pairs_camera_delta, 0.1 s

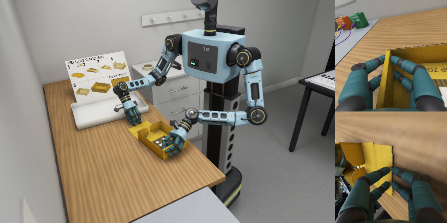R -180 64 1371, 43 90 -6, -45 28 85, 2, tips 19 -10 131, 19 8 130, -19 8 130, -19 -9 131. L -3 189 1105, -56 74 -36, -65 -14 74, 4, tips 19 5 127, 19 -15 131, -19 -9 129, -19 10 128. Base. Camera 753, -4 -86 -50

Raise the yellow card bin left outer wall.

R: position x=+6 y=+5 z=-6 rotation rx=+0.1 ry=+0.0 rz=+0.0 grip=+2 thumb thumb_x=+0 thumb_y=+0 thumb_z=+0 index index_x=+0 index_y=+2 index_z=+1 middle middle_x=+0 middle_y=+2 middle_z=+1 ring ring_x=+0 ring_y=-1 ring_z=+0 | L: position x=-1 y=+3 z=+2 rotation rx=-1.3 ry=-0.3 rz=+0.5 grip=-4 thumb thumb_x=+0 thumb_y=-7 thumb_z=-3 index index_x=+0 index_y=+31 index_z=-19 middle middle_x=+1 middle_y=+21 middle_z=-12 ring ring_x=+0 ring_y=-26 ring_z=-16 | base forward=+0 left=+0 turn_left=+0.0
